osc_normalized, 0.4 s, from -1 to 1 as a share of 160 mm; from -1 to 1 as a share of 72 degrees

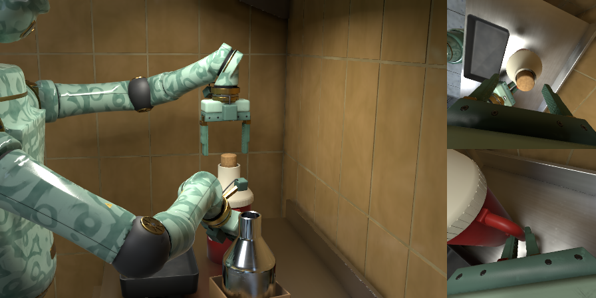R 565 40 78, 54 41 -74, 61 -79 0, 15. L 546 140 281, 0 0 -100, 100 8 0, 90. Base. Camera 304 -997 534, 20 96 -21, 98 -20 1

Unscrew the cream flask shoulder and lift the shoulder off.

[-0.050, 0.005, -0.011, -0.003, 0.003, 0.002, 1.00, -0.003, 0.001, -0.043, 0.000, 0.000, 0.000, -0.64, 0.000, 0.000, 0.000]
